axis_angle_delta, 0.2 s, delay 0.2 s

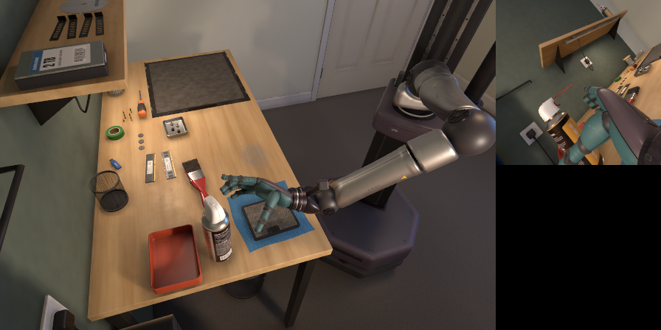R 678 -309 901, 92 -38 -3, -36 -89 30, 96, tips 13 -24 118, 24 131 110, 4 111 125, -12 106 121, -25 87 106. Camera 1052 -80 1520, -60 -33 -73, -49 87 0

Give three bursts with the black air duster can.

position: 1.9 -0.9 0.6; rotation: -0.77 -0.63 -0.09 7.3; thumb: 0.1 0.0 0.0; index: 0.0 0.3 -0.2; middle: 0.0 -0.1 0.0; ring: -0.1 0.5 -0.1; little: -0.2 0.8 0.0
